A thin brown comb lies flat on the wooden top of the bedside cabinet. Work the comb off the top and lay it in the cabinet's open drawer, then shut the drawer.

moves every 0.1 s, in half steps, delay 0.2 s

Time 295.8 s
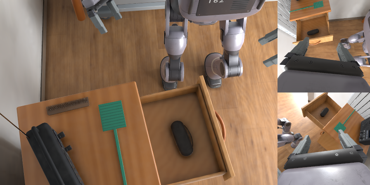C569 R467792428546566441453462420094e452803514 L602788396427567484504527596094e688802428

hold
R498514491500504500500
R495538475501512502500
R492560460502522499500
R488574448500532497500
R481574446497536497500
R478560451496538495500e510506512
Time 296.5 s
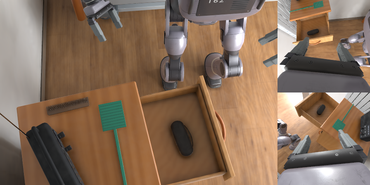C569 R465804420538566435441463428094e454803517 L602788396427567484504527596094e688802428

R474546456496538493500e505504506
R474536459494538489500
R475530464494536489500
R475524466495536488500
R475518469494536487500
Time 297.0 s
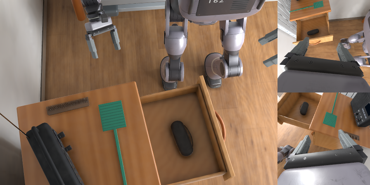C569 R459816408518562423418466454094e455803519 L602788396427567484504527596094e688802428

R473518470494536487500e494494492
R473516470494536487500e490496485
R474512472496536485500e488496482
R476510474497536487500e485496479
R476510474497536487466e483504470
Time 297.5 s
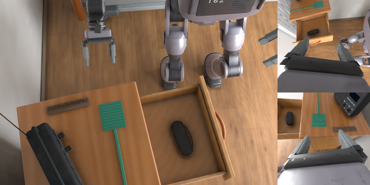C569 R451821400499557418404476485094e453801517 L601788396427567484504527596094e688802428

R476510474499536486500e482510468
R474510475499536486500
R474510475499538486500
R475510476499538486500
R478508477500536487500
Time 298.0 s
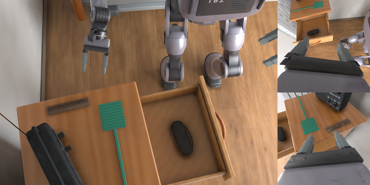C569 R445824393479557420402488518060e448802508 L602788396427567484504527596094e688802428

R478508477501536489500
R480508475501536489500
R480508475501538489500
R481508477501538489500
R481510477502536490500
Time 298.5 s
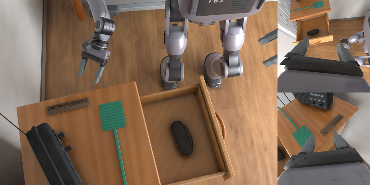C569 R439826387459560431413499550060e442801494 L602788396427567484504527596094e688802428

R484510477502536490500
R485510476504538492500
R487512475505538493500
R490512475505538493500
R491512476506538492500
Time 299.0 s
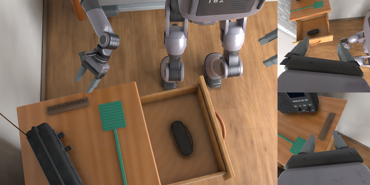C569 R435828380444565450435503576060e439794475 L602788396427567484504527596094e688802428

R490512475506538495500
R491512476506536495500
R494510477506534495500
R495508481505528496500
R496506485504520499500e516484456
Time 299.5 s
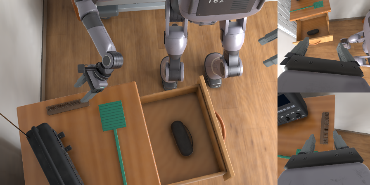C569 R432831374434571474465501594060e442788455 L602788396427567484504527596094e688802428

R499504493502512499500e511484473
R500500497
hold
hold
R496502498
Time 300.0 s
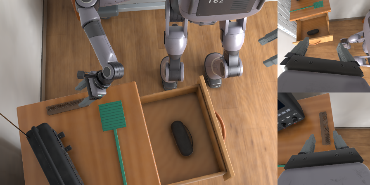C569 R432832372433572482475500597060e444785449 L602788396427567484504527596094e688802428

R478512495
R458524490502502499500
R443534487502504499500
R439538486500504500500
R444536486
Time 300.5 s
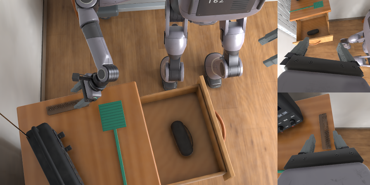C569 R424837370433573484476500597060e444786448 L601788396427567484504527596094e688802428

R457534489500502500500
R475532495
R487528497
R496522498
R500520500
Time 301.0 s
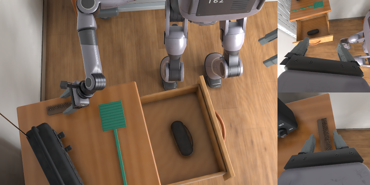C569 R414846368433573485478500598060e445788445 L601788396427567484504527596094e688802428

hold
hold
R503508500502500499500
hold
R501508502500500497474
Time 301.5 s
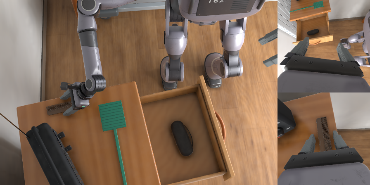C569 R414847368432572485478499598060e445788445 L602788396427567484504527596094e688802428

hold
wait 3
R500508497
R502506499
R504494499500500500492
R514478501
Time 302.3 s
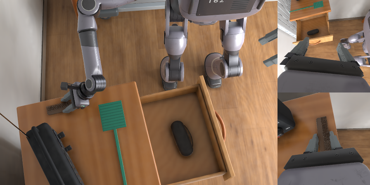C569 R414847368432572485478499598039e445788445 L602788396427567484504527596094e688802428

R536454506500498500500
R559440511500496500500
R580450509500488500500
R595466505502480499500
R605482501502474499500e502490499
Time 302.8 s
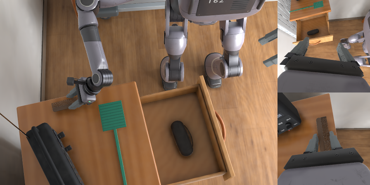C569 R426837370433572482474500596039e444786448 L602788396427567484504527596094e688802428

R607496500500470500500e502492496
R611502499500466500500e507490486
R611504499502466499500e509496480
R610502498502466499500e512492474
R611504499502466499500
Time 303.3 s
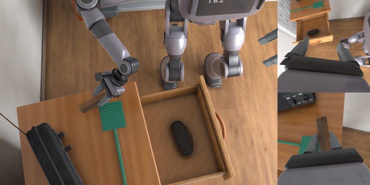C569 R455835369441572465448499585039e445784446 L601788396427567485504527596094e688802428

R611502499499466498500
R611504499499466498500
R611504499502466499500
R611502499502466499500e535482451
R611502499502466499500
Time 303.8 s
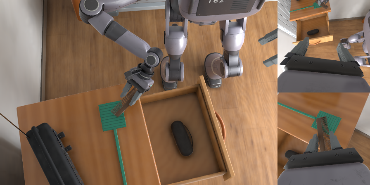C569 R485835369455573448424499565039e450782436 L601788396427567484504527596094e688802428

R609502500500466500500
R608502502499468498500
R598502502499470498500
R575502500502476499500
R548502499502486499500e523490478
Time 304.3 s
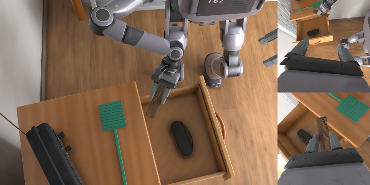C569 R514836369473572437408500539039e461780423 L602788396427567484504527596094e688802428

R523500499500494500500
hold
R500500500500498500500
hold
R500500500
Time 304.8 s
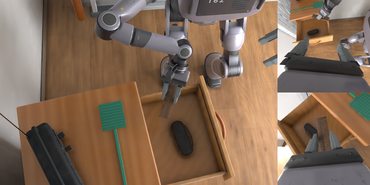C569 R520836369477573435406499533039e465778420 L602788396427567484504527596094e688802428

R500502497
R501514479500502500500
R499530462499502498500
R491552455
R483568457
R475576461
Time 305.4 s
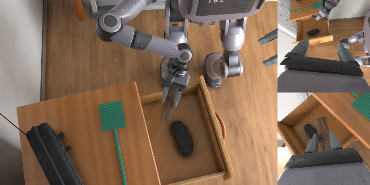C569 R520840363477573435406500534039e466782418 L602788396427567484504527596094e688802428

R473578465e502532496
R473578468e503530495
R473578468e506530495
R470576467
R472574469
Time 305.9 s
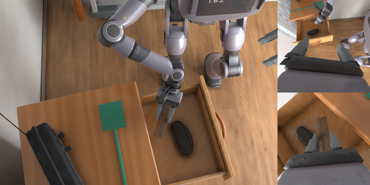C569 R513861353477573435406500533039e468791416 L602788396427567484504527596094e688802428

R477564472
R480552475
R485538482
R491528489
R496522495
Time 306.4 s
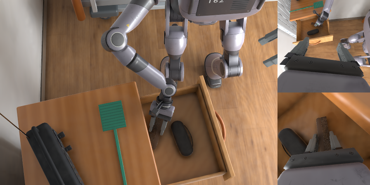C569 R506878345477573435406500533039e470799415 L602788396427567484504527596094e688802428

R499518498500502500513e509506495
R500512500e506498495
hold
hold
hold
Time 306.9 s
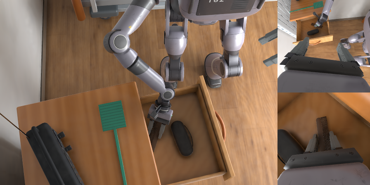C569 R506881344477572434406500534050e472800414 L602789396427567484504527596094e688802428

R493512504502500499500
hold
hold
R498496510
R504480517
R518450522
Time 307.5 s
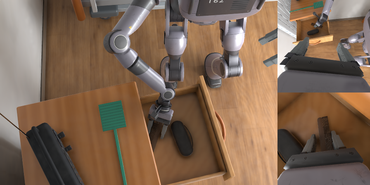C569 R506881344477572434406500533052e471800414 L602788396427567484504527596094e688802428

R524428526
R528416534e487454506
R532408539
R536406540
R540408542501500502462
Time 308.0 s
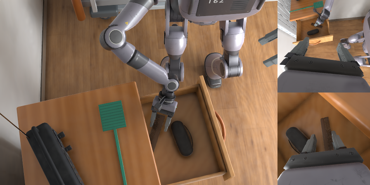C569 R512865351477572435406500534052e467791416 L601789396427567485504527596094e688802428

R552424548501502502500
R570440554500504500500
R584464555502506499500e566480458
R591482554503508500500e586488450
R593492553501508502500e597498451
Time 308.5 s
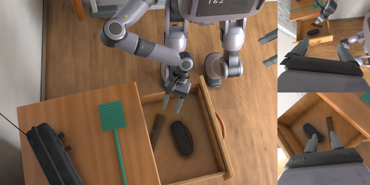C569 R527845364476573435406501535015e475783412 L601788396427567485504527596094e688802428

R594496554502508499500e601508458
R594496554502508499500e607504466
R594498554503508500500e617484476
R594498554503508500500e629460489
R590504553500508500500e629456502
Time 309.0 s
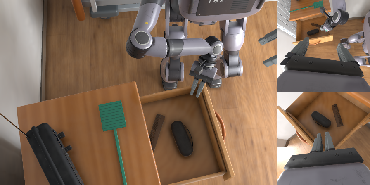C569 R549843377472573438409500541014e496783403 L601788396427567485504527596094e688802428

R579532546500506500500e610492505
R562562537502504499500e583534504
R536586522e552556501
R515590509502502499500e535558502
R503574503
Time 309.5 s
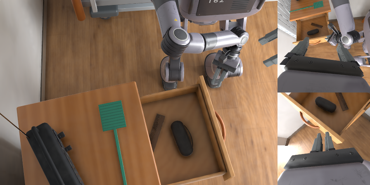C569 R572851390468574441412500547014e529783402 L602789396427567485504527596094e688802428

R500550500
R500524500
hold
hold
hold
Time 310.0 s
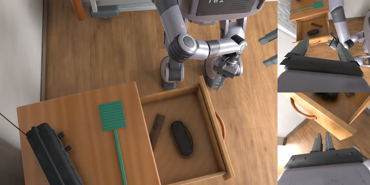C569 R573865391468574441412500548014e532791402 L602788396427567484504527596094e688802428

R484500493
R467500488
R461500488498502501500
R464500491498504501500
R457500489498508501500
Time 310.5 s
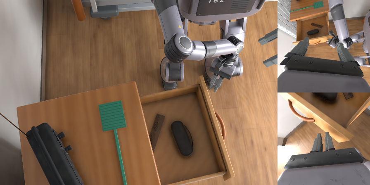C569 R568865389468574441412500548014e527789401 L601788396427567484504527596094e688802428

R438500484498514501500
R418500479498518501500
R402500475498522501500
R395502473498524504500e426486502
R395502473498526504500e431482505
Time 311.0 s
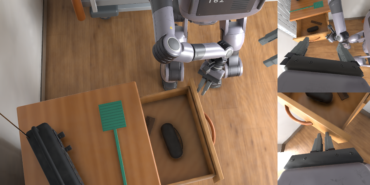C569 R551865385461574445419501558013e513788400 L602788396427567484504527596094e688802428

R396500475498526504500
R393500474497526503500e413502515
R396500475497524503500e410512520
R394500476500524503500
R396500475500524503500e422508528
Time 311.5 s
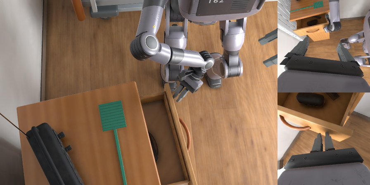C569 R525865378449572453433501574014e493787403 L602789396427567485504527596094e688802428

R396500475498524504500e427516531
R408500477498520504500e439510530
R425500482500516503500e455500524
R446500488500510503500
R461500491
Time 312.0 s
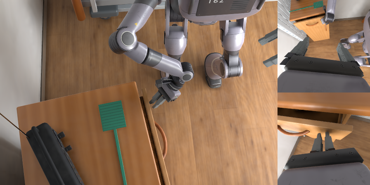C569 R503865373441571462447501584014e478789409 L602788396427567484504527596094e688802428

R469500494
R471500493e476508515
R472500495e479510515
R476500496e480510514
R486500496e488510507
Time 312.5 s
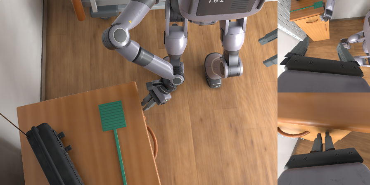C569 R493866371439570464449500586014e470789414 L601788396427567484504527596094e688802428

Re495504504
hold
hold
R515498503
R540494508498500501540
R571482517500500500540
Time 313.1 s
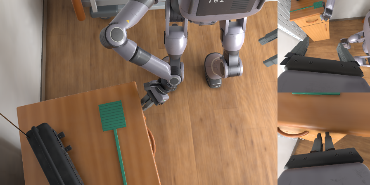C569 R492866371439571464449500586014e470790414 L602788396427567484504527596094e688802428

R582464518500500500540
R577448517500500500540e552480472
R561440514500500500540
R545448510501500502540
R526466507
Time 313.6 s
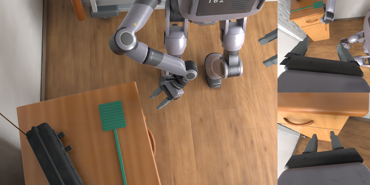C569 R510857375439570464449501586054e481787408 L601789396427567485504527596094e688802428

R513484503
hold
hold
hold
hold
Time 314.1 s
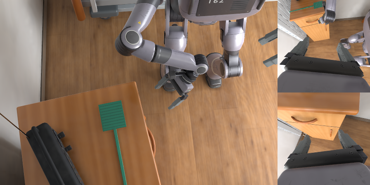C569 R516850376439570464449500586094e484785407 L602788396427567484504527596094e688802428

hold
hold
hold
hold
hold
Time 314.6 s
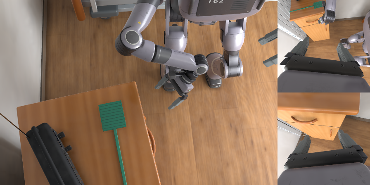C569 R516850376439570464449500586094e484785407 L602788396427567484504527596094e688802428

hold
hold
hold
hold
hold
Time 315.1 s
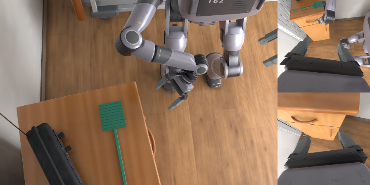C569 R516851376439570464449500586094e484785407 L602788396427567484504527596094e688802428

done
